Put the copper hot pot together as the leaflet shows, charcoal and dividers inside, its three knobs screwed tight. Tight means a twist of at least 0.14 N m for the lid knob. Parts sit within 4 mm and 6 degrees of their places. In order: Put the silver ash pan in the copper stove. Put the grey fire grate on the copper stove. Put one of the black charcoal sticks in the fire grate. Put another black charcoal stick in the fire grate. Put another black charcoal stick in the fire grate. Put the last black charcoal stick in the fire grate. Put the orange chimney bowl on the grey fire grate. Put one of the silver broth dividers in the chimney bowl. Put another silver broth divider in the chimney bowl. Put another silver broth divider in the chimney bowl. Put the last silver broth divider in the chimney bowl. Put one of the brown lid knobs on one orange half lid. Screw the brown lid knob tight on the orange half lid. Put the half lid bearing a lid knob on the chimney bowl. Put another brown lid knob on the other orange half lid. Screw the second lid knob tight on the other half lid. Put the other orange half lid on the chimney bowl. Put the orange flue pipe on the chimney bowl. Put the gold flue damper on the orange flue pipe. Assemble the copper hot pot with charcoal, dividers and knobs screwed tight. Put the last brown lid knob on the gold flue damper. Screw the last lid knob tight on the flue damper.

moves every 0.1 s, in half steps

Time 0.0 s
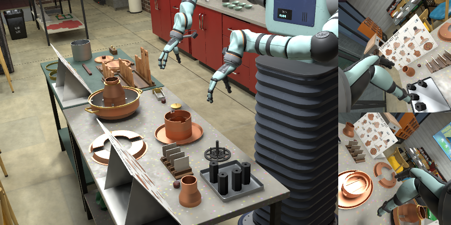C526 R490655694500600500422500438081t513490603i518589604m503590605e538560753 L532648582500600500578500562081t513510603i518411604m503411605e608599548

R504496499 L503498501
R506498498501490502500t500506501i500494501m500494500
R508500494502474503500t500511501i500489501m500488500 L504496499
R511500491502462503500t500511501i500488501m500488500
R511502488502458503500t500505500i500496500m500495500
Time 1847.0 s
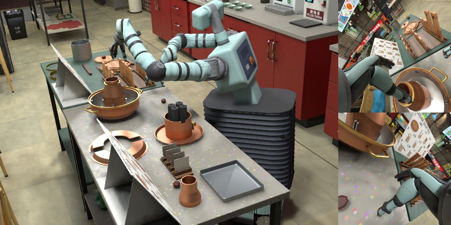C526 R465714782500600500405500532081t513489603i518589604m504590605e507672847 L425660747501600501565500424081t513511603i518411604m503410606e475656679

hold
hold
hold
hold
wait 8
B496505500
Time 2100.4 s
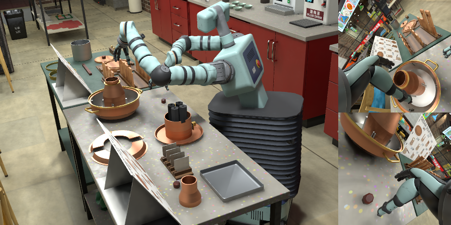C526 R470714769500600500405500532081t513489603i518589604m504590605e513672834 L431660734501600501564500423081t513511603i518411604m503410606e480656665

hold
B501499500
B509492501
B520482502
B526477503
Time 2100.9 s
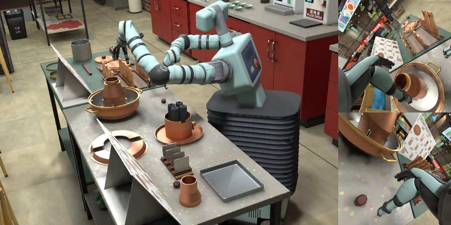C526 R467714775500600500405500532081t513489603i518589604m504590605e510673839 L428660739500600501565501424081t513511603i518411604m503410606e478656670

B524478502
B516485501
hold
hold
hold
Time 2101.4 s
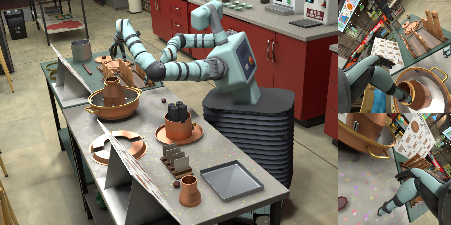C526 R464714782500600500405500532081t513489603i518589604m504590605e505672847 L425660746500600501565500424081t513511603i518411604m503410606e475656678

hold
hold
hold
hold
hold
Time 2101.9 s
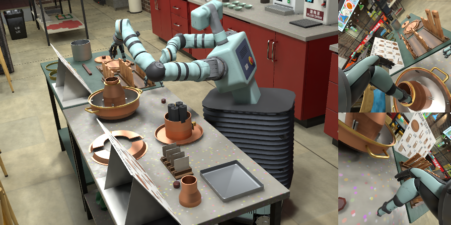C526 R464715782500600500405500532081t513489603i518589604m504590605e505672847 L424661747501600501565500424081t513511603i518411604m503410606e474656678

hold
hold
hold
hold
hold
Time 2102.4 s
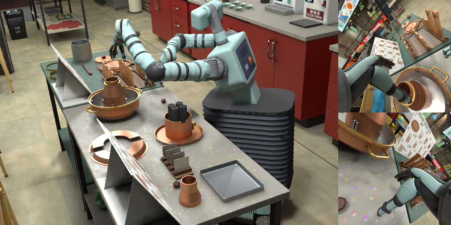C526 R464715782500600500405500532081t513489603i518589604m504590605e506672847 L424661747501600501565500424081t513511603i518411604m503410606e474656678

hold
hold
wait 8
B499501500
B493507499
B483516498
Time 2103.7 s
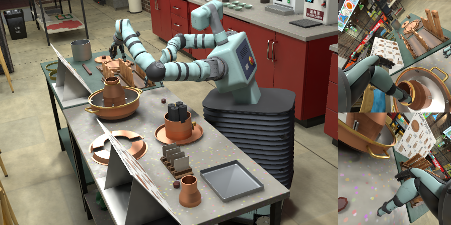C526 R464715782500600499405501532081t513489603i518589604m504590605e506672846 L424661746501600500565500424081t513511603i518411604m503410606e475656677

B475523497
B475524497
B482517498
B492507500
hold
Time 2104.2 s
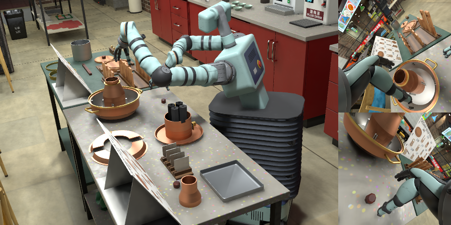C526 R471714768500600501405500532081t513489603i518589604m504590605e513673834 L431660732500600501564501424081t513511603i518411604m503410606e480656665

hold
hold
hold
hold
hold
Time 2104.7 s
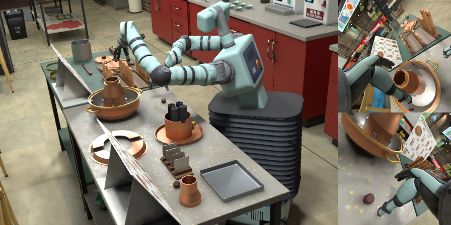C526 R470714769500600500405500532081t513489603i518589604m504590605e513672834 L431660733500600501564500423081t513511603i518411604m503410606e480656665

hold
hold
hold
hold
hold
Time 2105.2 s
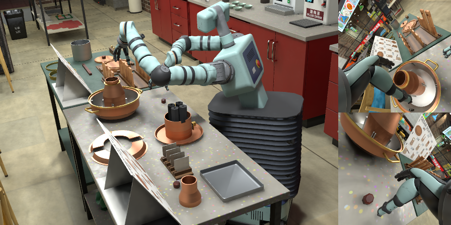C526 R470715769500600500405500532081t513489603i518589604m504590605e513672834 L431661734501600501564500423081t513511603i518411604m503410606e480656665

hold
B502497500
B510489501
B520479502
B525473502
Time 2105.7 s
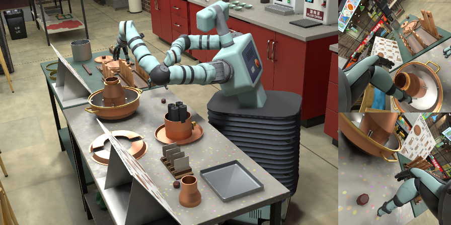C526 R468714774500600501405500532081t513489603i518589604m504590605e510673840 L429660738500600501565501424081t513511603i518411604m503410606e478656671

B523475502
B515484501
hold
hold
hold
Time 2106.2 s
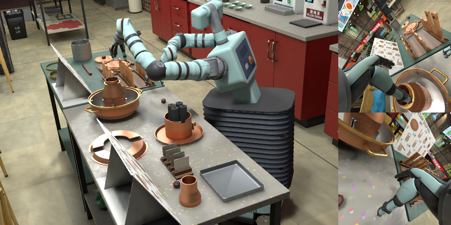C526 R465714783500600500405500532081t513489603i518589604m504590605e506672849 L425660748500600501565500424081t513511603i518411604m503410606e475656679

hold
hold
hold
hold
hold
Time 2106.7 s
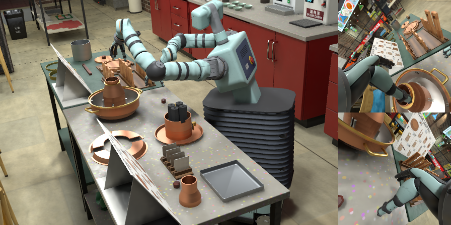C526 R464715784500600500405500532081t513489603i518589604m504590605e506672849 L425661749501600500565500424081t513511603i518411604m503410606e475656680

hold
hold
hold
hold
hold
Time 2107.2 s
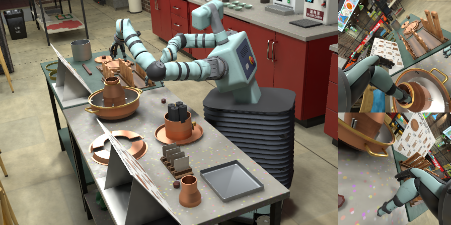C526 R464715784500600500405500532081t513489603i518589604m504590605e506672849 L425661748501600500565500424081t513511603i518411604m503410606e475656680

hold
hold
hold
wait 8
B497504500
B488514499
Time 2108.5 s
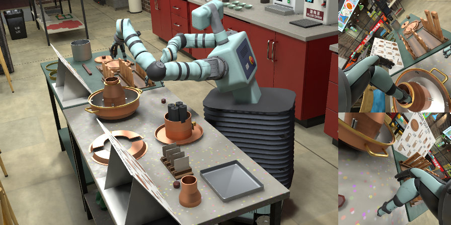C526 R464715783500600500405500532081t513489603i518589604m504590605e507672848 L425661748501600500565500424081t513511603i518411604m503410606e475656679

B479523498
B475528498
B478525499
B487514500
hold
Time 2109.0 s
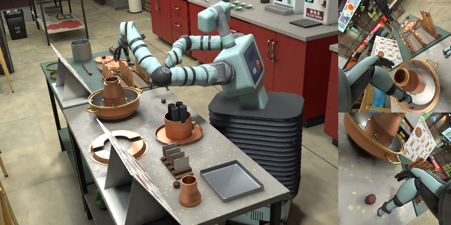C526 R471714766500600501405499532081t513489603i518589604m504590605e512672833 L431660730500600502565501424081t513511603i518411604m503410606e480656665

hold
hold
hold
hold
hold
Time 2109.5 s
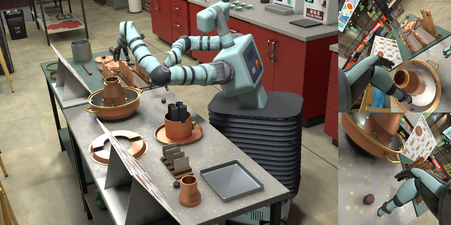C526 R470715768500600500405500532081t513489603i518589604m504590605e512672833 L430660733500600501565500424081t513511603i518411604m503410606e480656664

hold
hold
hold
hold
hold
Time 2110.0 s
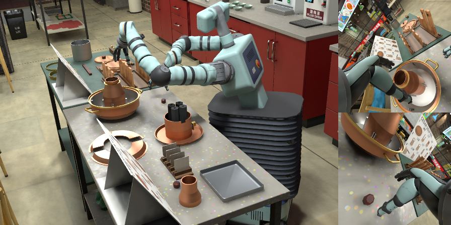C526 R470715769500600500405500532081t513489603i518589604m504590605e512672833 L430661733501600501564500424081t513511603i518411604m503410606e480656664

hold
B501499500
B508493500
B518483500
B525476500
